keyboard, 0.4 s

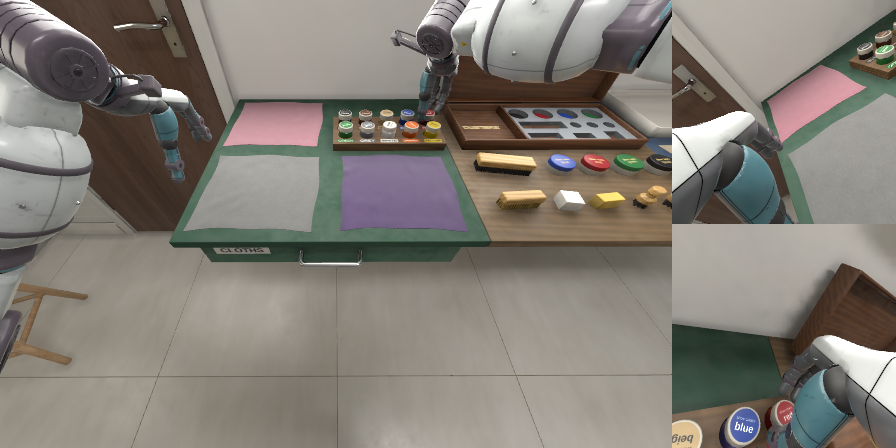R 265 364 703, 0 100 -1, 62 1 79, 43, tips 21 26 153, 30 89 155, 6 89 155. L -312 326 450, 0 100 0, -2 0 -100, 119, tips 21 13 152, 30 -130 154, 6 -130 154. Base. Camera 1221, 0 79 62, 100 0 0

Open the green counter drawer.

R> r11 x1 index 0 1 0 middle 0 1 0
